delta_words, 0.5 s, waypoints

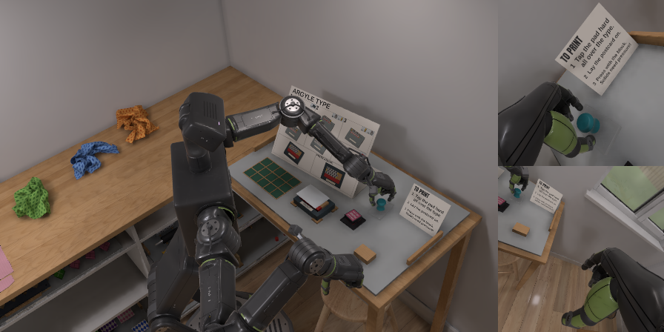R 121 1121 749, 0 100 0, 92 0 39, 56, tips 15 -2 124, 15 95 126, 7 43 74, -10 40 66, -22 39 60. L 333 1375 1256, -1 100 0, -96 -1 -27, 30, tips 15 -16 124, 15 -78 125, 6 -43 74, -10 -40 66, -21 -39 60. Base. Camera 1438, -7 67 73, 99 11 0

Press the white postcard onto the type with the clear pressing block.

R right 0 close 1t500500500m500500500l501499500 L right 1 down 15 cw 1 open 1t500500500i500500500m500500500r500500500l500500500 B500500500
